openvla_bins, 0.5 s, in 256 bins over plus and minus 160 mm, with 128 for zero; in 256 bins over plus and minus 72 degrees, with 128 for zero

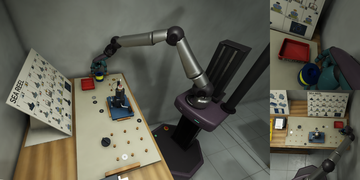R -247 -120 961, -9 86 50, -100 -8 -4, 45, tips 16 6 124, 15 88 125, 6 44 74, -10 40 66, -21 39 60. Base. Camera 1484, 9 -76 -64

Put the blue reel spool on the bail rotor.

127 134 133 128 128 128 94 128 134 128 128 122 128 128 128 128 128 128 128 128 128 128 128 128 128
